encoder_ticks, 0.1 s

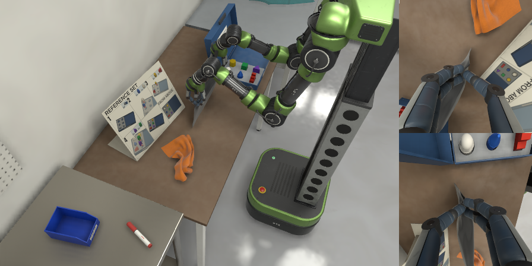R joints -21 11 106 -13 -79 -161, 561 -69 174, 0 0 -100, -100 0 0, 0, tips 0 -9 146, 12 5 146, -12 4 147. L joints -4 9 108 -16 -80 -158, 569 212 173, 0 0 -100, 94 34 0, 0, tips 0 4 146, 12 -11 147, -12 -11 148. Torso joints 696. Base. Camera 96 1241 1363, 25 -57 -78, -92 -40 -1
1814,2177,3249,1897,1149,211,0,0,-9,146,12,5,146,-12,4,147,1997,2153,3280,1871,1135,250,0,0,4,146,12,-11,147,-12,-11,148,696,0,0,2048

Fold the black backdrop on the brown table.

1791,2092,3276,1879,1201,247,0,0,14,133,12,-10,138,-12,-15,138,1991,2063,3309,1864,1191,271,0,0,-20,132,12,7,139,-12,10,138,696,0,0,2048
